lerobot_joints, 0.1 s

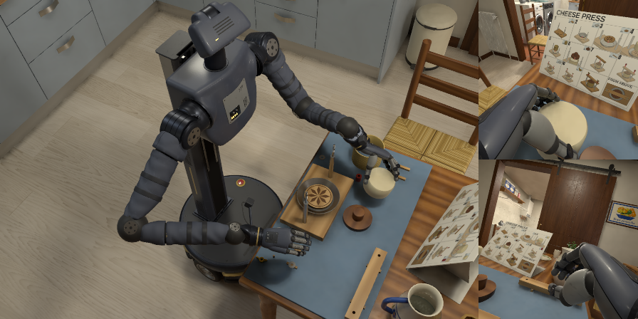R joints 1 65 -26 119 140 10 -60, 522 -229 944, 54 54 -65, 75 4 66, 13, tips 15 33 124, 22 61 125, 4 61 125, -12 62 122, -28 64 109. L joints 23 13 -22 107 0 -78 80, 618 139 904, 40 -47 -79, -74 -67 3, 90, tips 15 8 124, 22 -96 126, 3 -99 125, -12 -95 122, -28 -94 108. Torso joints 694. Base. Camera 842 -858 2295, -40 46 -79, 81 57 -8
{"right_j1.pos": 0.9, "right_j2.pos": 65.4, "right_j3.pos": -26.1, "right_j4.pos": 118.9, "right_j5.pos": 140.4, "right_j6.pos": 10.1, "right_j7.pos": -60.2, "right_grip.pos": 14, "right_thumb_x.pos": 15.3, "right_thumb_y.pos": 32.7, "right_thumb_z.pos": 124.3, "right_index_x.pos": 21.5, "right_index_y.pos": 60.5, "right_index_z.pos": 125.3, "right_middle_x.pos": 4.3, "right_middle_y.pos": 61.0, "right_middle_z.pos": 124.9, "right_ring_x.pos": -12.3, "right_ring_y.pos": 61.7, "right_ring_z.pos": 122.1, "right_little_x.pos": -27.7, "right_little_y.pos": 63.7, "right_little_z.pos": 109.5, "left_j1.pos": 23.0, "left_j2.pos": 13.3, "left_j3.pos": -22.0, "left_j4.pos": 106.6, "left_j5.pos": -0.5, "left_j6.pos": -77.9, "left_j7.pos": 80.5, "left_grip.pos": 94, "left_thumb_x.pos": 14.6, "left_thumb_y.pos": 7.8, "left_thumb_z.pos": 124.2, "left_index_x.pos": 21.7, "left_index_y.pos": -96.1, "left_index_z.pos": 126.5, "left_middle_x.pos": 2.8, "left_middle_y.pos": -98.6, "left_middle_z.pos": 125.5, "left_ring_x.pos": -12.5, "left_ring_y.pos": -95.3, "left_ring_z.pos": 122.1, "left_little_x.pos": -28.0, "left_little_y.pos": -93.6, "left_little_z.pos": 107.6, "t1.pos": 693.5, "forward.pos": 0.0, "left.pos": 0.0, "turn_left.pos": 0.0}

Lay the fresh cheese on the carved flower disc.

{"right_j1.pos": 0.6, "right_j2.pos": 65.5, "right_j3.pos": -25.8, "right_j4.pos": 119.0, "right_j5.pos": 140.3, "right_j6.pos": 10.2, "right_j7.pos": -60.2, "right_grip.pos": 14, "right_thumb_x.pos": 15.2, "right_thumb_y.pos": 32.8, "right_thumb_z.pos": 124.4, "right_index_x.pos": 21.5, "right_index_y.pos": 60.7, "right_index_z.pos": 125.4, "right_middle_x.pos": 3.8, "right_middle_y.pos": 60.5, "right_middle_z.pos": 124.8, "right_ring_x.pos": -12.3, "right_ring_y.pos": 61.7, "right_ring_z.pos": 122.1, "right_little_x.pos": -27.7, "right_little_y.pos": 63.7, "right_little_z.pos": 109.5, "left_j1.pos": 26.9, "left_j2.pos": 12.3, "left_j3.pos": -28.5, "left_j4.pos": 111.6, "left_j5.pos": -2.5, "left_j6.pos": -89.4, "left_j7.pos": 86.2, "left_grip.pos": 76, "left_thumb_x.pos": 16.1, "left_thumb_y.pos": -20.5, "left_thumb_z.pos": 127.4, "left_index_x.pos": 20.4, "left_index_y.pos": -84.0, "left_index_z.pos": 127.6, "left_middle_x.pos": 4.7, "left_middle_y.pos": -81.5, "left_middle_z.pos": 124.4, "left_ring_x.pos": -11.9, "left_ring_y.pos": -92.8, "left_ring_z.pos": 122.5, "left_little_x.pos": -28.0, "left_little_y.pos": -92.3, "left_little_z.pos": 108.5, "t1.pos": 693.4, "forward.pos": 0.0, "left.pos": 0.0, "turn_left.pos": 0.0}
